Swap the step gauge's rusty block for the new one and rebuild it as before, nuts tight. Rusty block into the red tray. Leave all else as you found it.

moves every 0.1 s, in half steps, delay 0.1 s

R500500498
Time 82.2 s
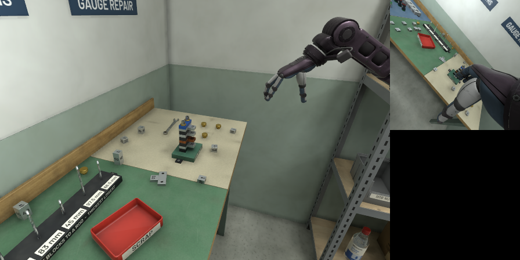C528 R567555401500600500401500513081t513490603i518589604m503590605r489590602l476588586e648542394

R500494498
R498484498e500484500
R497466496e500466500
R497450496e500452500
R499440496e498448500
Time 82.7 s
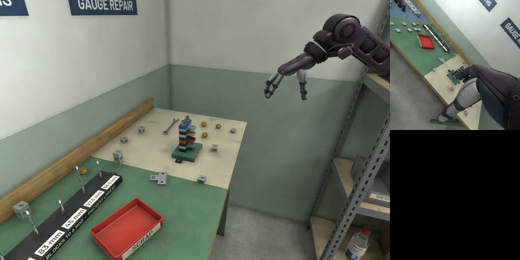C528 R566551401500600500401500513081t513490603i518589604m503590605r489590602l476588586e648537394

R500438498e496446501
R500444498e500448500
R498450498e500450500
R498450498e500450500
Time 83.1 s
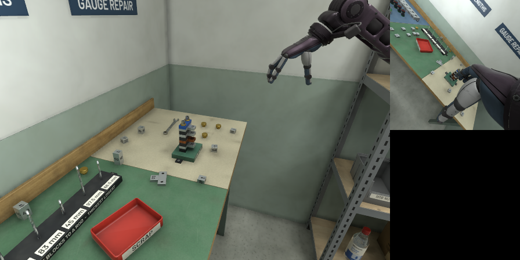C528 R567540401500600500401500513081t513490603i518589604m503590605r489590602l476588586e648527394

R498450498e500450500
R500452498e502452500
R499458496e502458500
R499472496e506464497
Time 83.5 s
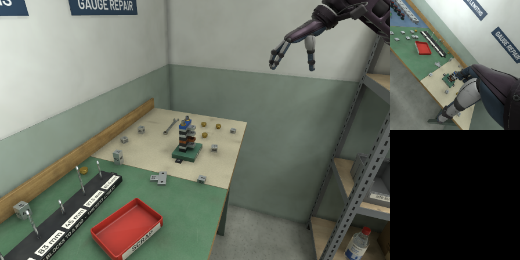C528 R567532401500600500401500513081t513490603i518589604m503590605r489590602l476588586e648520394

hold
R498498498
hold
hold
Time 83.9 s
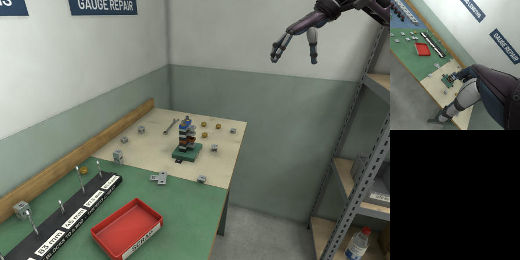C528 R567528401500600500401500513081t513490603i518589604m503590605r489590602l476588586e648515394

hold
hold
B506497508
B518492522
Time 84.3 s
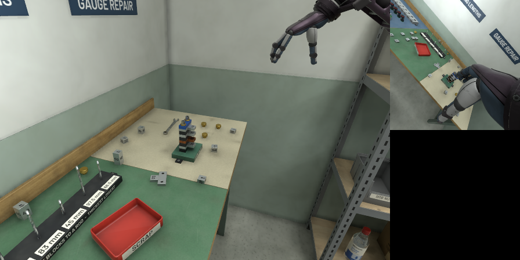C528 R566528401500600500401500513081t513490603i518589604m503590605r489590602l476588586e648515394

B533487539
B545483553
B555480564
B559478569
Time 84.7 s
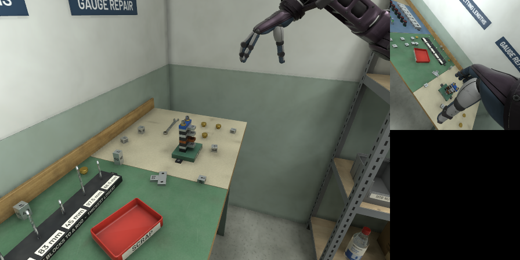C528 R534529399500600500400500498081t513490603i518589604m503590605r489590602l476588586e615515404

B559478569
B554480564
B545484553
B532488538
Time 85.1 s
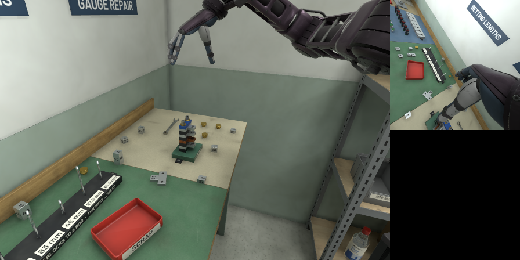C528 R491529390501600500402500480081t513490603i518589604m503590605r489590602l476588586e572515409

B517493521
hold
hold
hold
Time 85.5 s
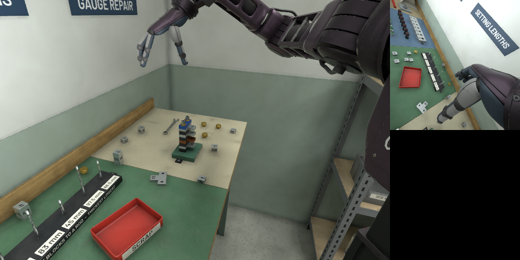C528 R485528387500600500403500477081t513490603i518589604m503590605r489590602l476588586e564515409

hold
hold
hold
hold
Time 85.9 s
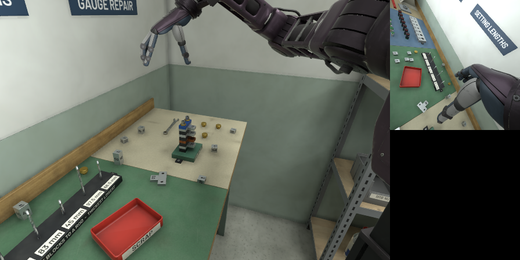C528 R484528387500600500403500477081t513490603i518589604m503590605r489590602l476588586e564515409

hold
hold
Ri499500500m500494500r500499500
Ri497500500m500472495r500483501l501493503
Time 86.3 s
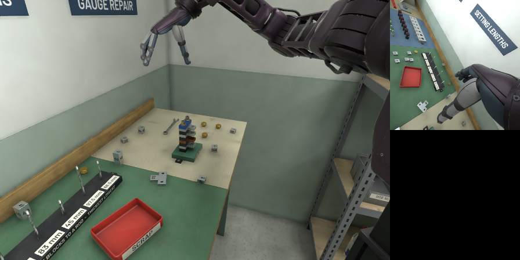C528 R485528387500600500403500477081t513490603i518589604m503590605r489590602l476588586e564515409

Ri496500500m501453477r501456489l503469505
Ri496500500m502456463r502447464l506449489
Rm502475466r502463455l505453465
Rm501492480r501486465l504475460
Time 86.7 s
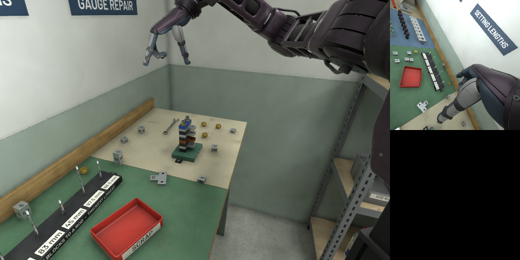C528 R485528387500600500403500477061t513490603i513588604m505538572r491535572l481537577e564515409

Rm500498493l501496474
Rm500499495r500500496l500501493
R502502498t500505501i500495501r500500498l500501497
R509516507505500505500t500511501i500488501
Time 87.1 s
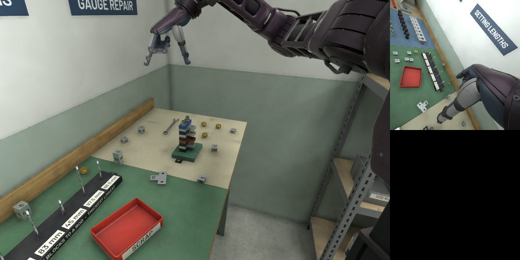C528 R485528387500600500403500477058t513490604i513586605m505536563r491534557l482533552e564515409

R521534517512502512500t500514501i500488501e541538491
R537554528520504521500t500513500i500492499
R549568537525508526500t500512500i500492499
R557576541525512528500t500513500i500490500e623558458
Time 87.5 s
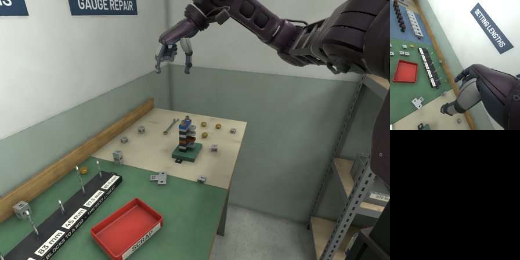C528 R489536391491599508403493478038t513505604i513574606m505536562r491534556l482533550e571521408

R562574543525514528500t500513500i500488500e624558443
R558572543523520529500t500510500i500489500e614562431
R549568541521524527500t500506499i500492499m500500499r500500499
R539570538518528525500t500501500i500496500m500501500r501500500
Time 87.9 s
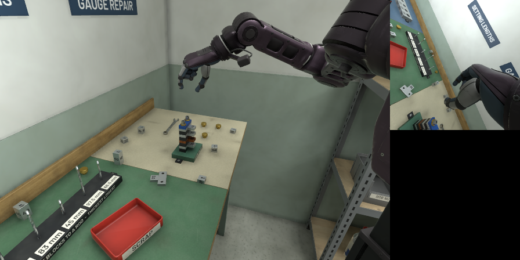C528 R500551401473592527404475488016t513519604i513560605m505536562r491534555l482533550e598536394

R528568534516532522500t500504499i500494499r501500500
R513568530511534520500t501515496i502483495m500500498r500500498l501500498
R497568529509536517500t500504499i500495499m500499500r499500500l501500500
R476570528506538513500t499497501i499505501m500500501l500500501
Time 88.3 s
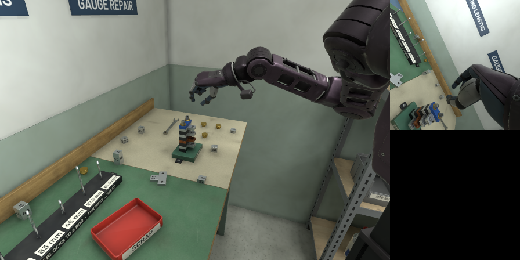C528 R504564408468585541407462506001t513528602i514547602m505536561r492534554l482533549e602553378

R456564528506542511500t499492502r500500501
R434550529503542506500
R416534534500542502500
R408506547498542498500
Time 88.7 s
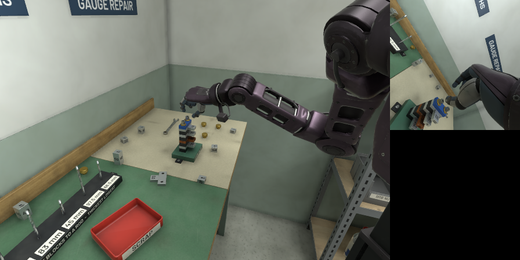C528 R493574415476583550414458529014t512521604i513557605m505537563r492534555l482533550e584571368

R412480559495542497500
R435456574493542495500
R461444581489540492500
R493446580483534493500
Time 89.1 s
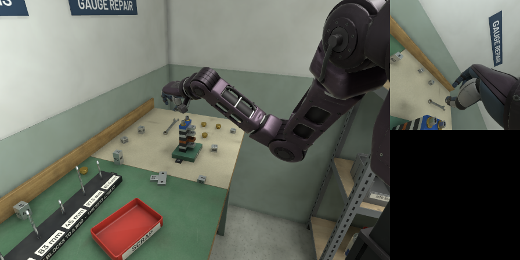C528 R481569428492586550424462553014t512521604i513558605m505537563r492534555l482533550e558572374

R514456575477528494500e471436582
R530476562473522494500e544394622
R539492550469518495500e570380620
R542510534465512498500e562408579
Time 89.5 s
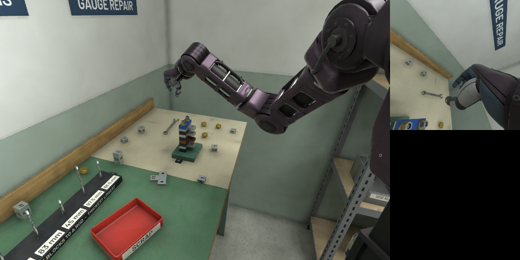C528 R485564440503594535433476570014t512521604i513558605m505537563r492534555l482533550e560555392

R539524518462508502500e540452534
R533536503462502502500e535476515
R528542495464498504500e532484507
R523540492470498505500e527488504
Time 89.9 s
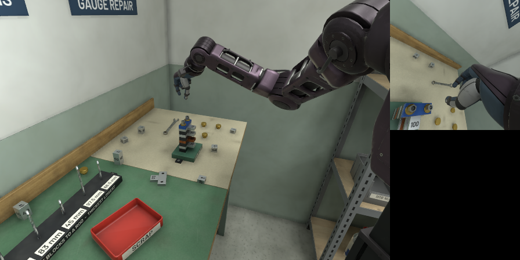C528 R492570441502599511435493575014t512521604i513558605m505537563r492534555l482533550e567548397

R517530493478498504500e521490505
R509516494486498502500e513492504
hold
hold
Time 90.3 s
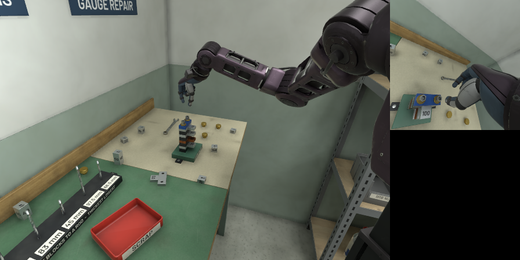C528 R494574441500600500434500575014t512521604i513558605m505537563r492534555l482533550e571546398

R500500498500500500500
hold
hold
R498498498
R496494501502500502500
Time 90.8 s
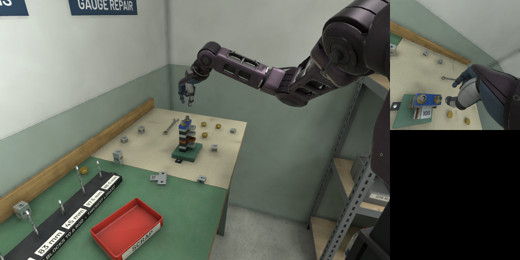C528 R494575441500600500434500575014t512521604i513558605m505537563r492534555l482533550e571547398

R492486503505502505500e491510495
R489478508508502509500e486518490
R486472512510504513500e479526485
R485466519512504514500e475528484
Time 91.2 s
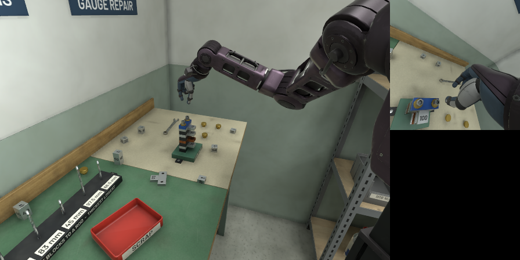C528 R492571443495600504435494576014t512521604i513558605m505537563r492534555l482533550e568549396

R485462521513506516500e468532479
R488458524515508518500e461536474
R492454526515512520500e454540469
R497454529515514520500e445542464
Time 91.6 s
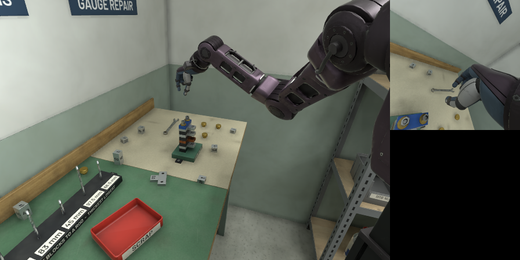C528 R490564448484598514440480578014t512521604i513558605m505537563r492534555l482533550e562556391

R503456528515518520500e435538462
R507462527513522518500e426536455
R512470524511524516500e417530451
R517478519507526515500e406522447
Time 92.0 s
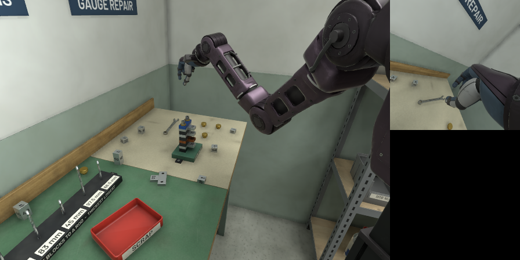C528 R491556454475594524454467582014t512521604i513558605m505537563r492534555l482533550e548563384

R520488513502526512500e400512444
R522496509497526509500e391500443
R523498506497524505500e388484447
R526500508496522501500e387466454
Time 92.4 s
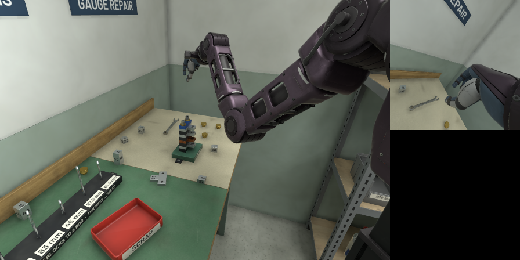C528 R494555457473592528469464588014t512521604i513558605m505537563r492534555l482533550e534564376

R530500511497518496500e393448463
R534502513498512490500e400432472
R538506512497508484500e410418482
R538516508495502481500e419410491
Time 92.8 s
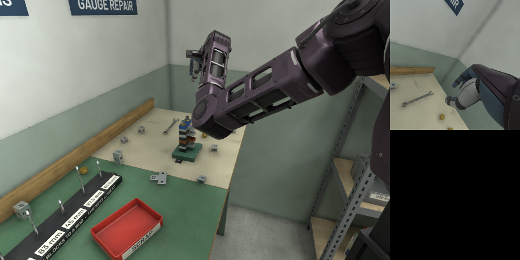C528 R500555459478593529477467591014t512521604i513558605m505537563r492534555l482533550e514556368

R532526499491498479500e428404496
R522536488487492480500e441404498
R511542478485486480500e451402500
R499544468483482483500e462404502
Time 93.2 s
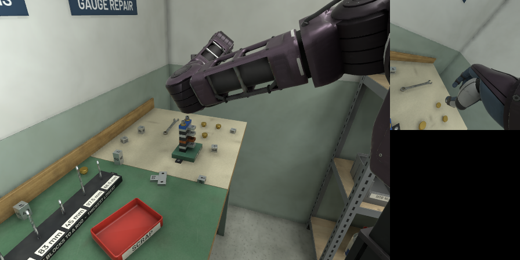C528 R506562458490597520469478593014t512521604i513558605m505537563r492534555l482533550e497534366

R490542463483478485500e472410505
R479538459484474486500e481414507
R472534456484472488500e487420506
R469528457486472490500e490424504
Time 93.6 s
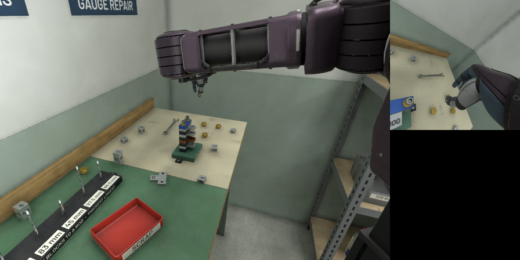C528 R503570450497600508454491588014t512521604i513558605m505537563r492534555l482533550e493518366

R467520459489472494500e497434509
R470514462491474495500e499444508
R472510468493478497500e504458510
R477508473494482499500e503466504
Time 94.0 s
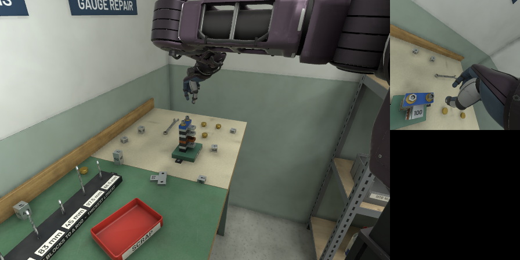C528 R497574443500600502439498579014t512521604i513558605m505537563r492534555l482533550e492506367

R483504481496486499500e503476504
R490502486e503488506
Re503492506
hold
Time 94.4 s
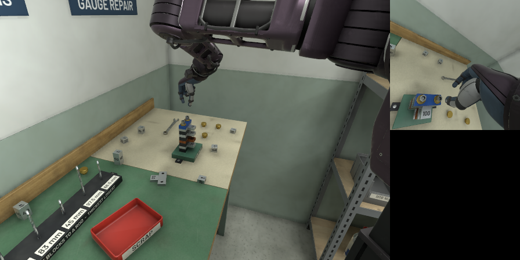C528 R494575441500600500434500575014t512521604i513558605m505537563r492534555l482533550e492503367

R502498498500500500500
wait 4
R503498495
hold
hold
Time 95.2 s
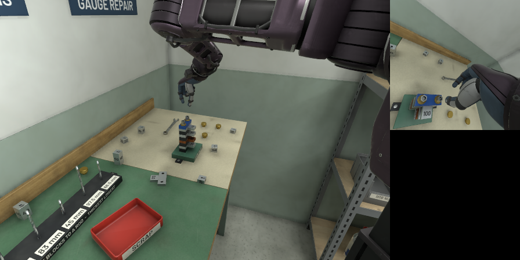C528 R494575440500600500434500575014t512521604i513558605m505537563r492534555l482533550e492503367

hold
R504516497
R505534495
R507552495
R505554495
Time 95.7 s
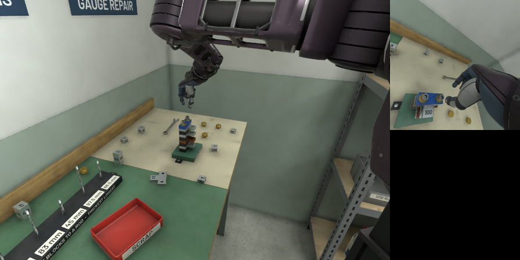C528 R495579440500600500434500575014t512521604i513558605m505537563r492534555l482533550e493506368

R505550495
R504538497
R502522498
hold
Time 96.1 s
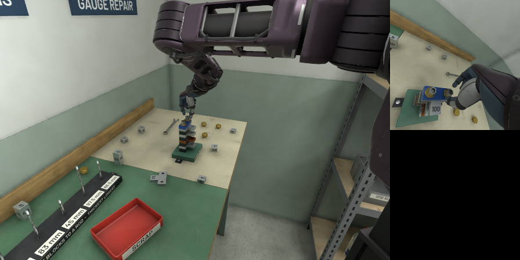C528 R495587440500600500434500575014t512521604i513558605m505537563r492534555l482533550e493512369

hold
hold
Rt500505500i500496500
R502498498
Ri500496500
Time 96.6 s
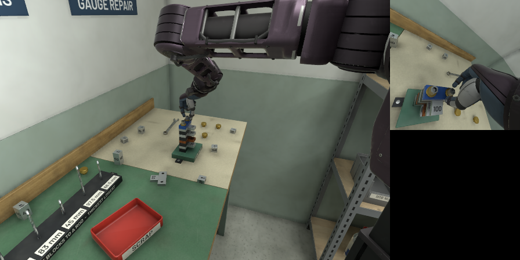C528 R495588440500600500434500575012t512522604i513556605m505537563r492534555l482533550e493512369

Rt500503500i500495500
Rt500503500
Rt500503500i500495500
Rt500503500i501495500
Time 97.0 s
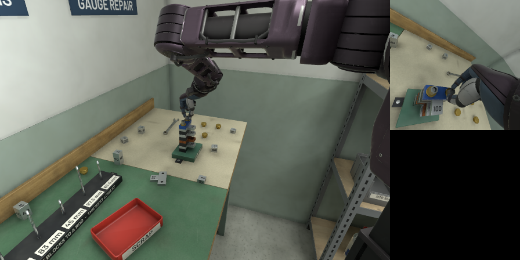C528 R495588440500600500434500575005t513527604i513551605m505537563r492534555l482533550e493512369

Rt500499500i500499500
Rt501512496i502488495m500500499r500500499l500500499
Rt503524490i505477488m500500497r500500498l501500498
Rt504531484i506470482r500500497
Rm500500497l501500498
Rt504530484m500500497r500500498l500500498
Rt504530485i506471483r500500498l500500498
Rm500500497r500500498l500500498
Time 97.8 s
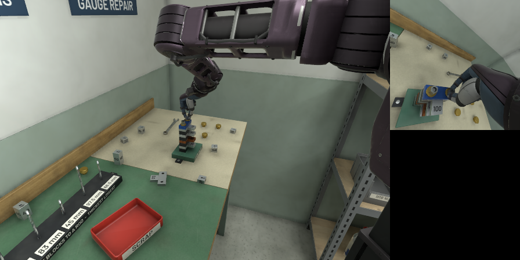C528 R495588440500600500434500575001t513529604i514548605m505537558r492533552l482533547e493512369

hold
Rm500500498r500500498l500500498
Rm500500498r500500498
hold
Rm500500498r500501498l500501498
R502498498500494500500
R502498498500484500500
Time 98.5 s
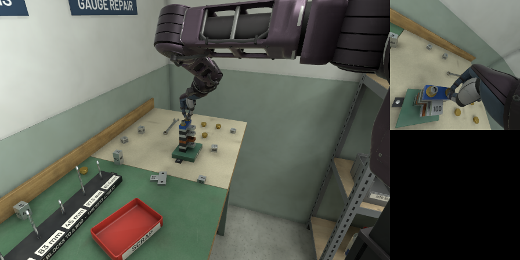C528 R495588440500600500434500575001t513529604i513548605m505537554r492534548l482534543e493512369

R502498498500474500500
R502498498500470500500m500500499r499501500l500501500e514506524
R502498498500466500500
R501498496500464500500
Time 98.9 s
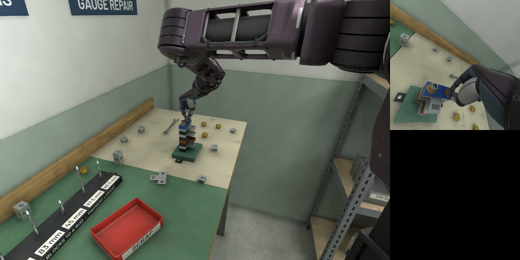C528 R495588440500600500421500561001t514529604i513548605m505537553r491535547l482535543e495513372

R501498496500462500500
R501498496500462500500r500501499e518504525
R502498498500458500500e527492540
R502498498500454500500e532480545
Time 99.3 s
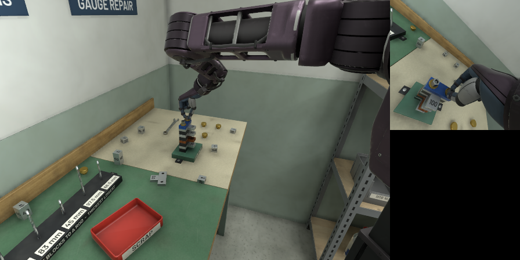C528 R495588440501600500410501543001t514529604i513549605m505537553r491535547l482535543e497514375

R502498498500446500500e542474556
R501498496500438500500e548476559
R501498496498432500500e557480562
R501498496500428500500e561488561
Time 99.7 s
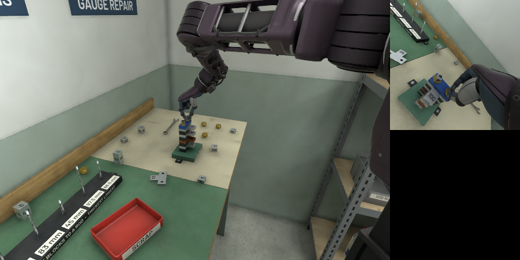C528 R495588440501600500400501502001t514529604i513548605m505537553r491536547l482535543e507509387

R502498498500438500500e557492549
R502498498500458500500
R502498498500478500500e523504516
hold
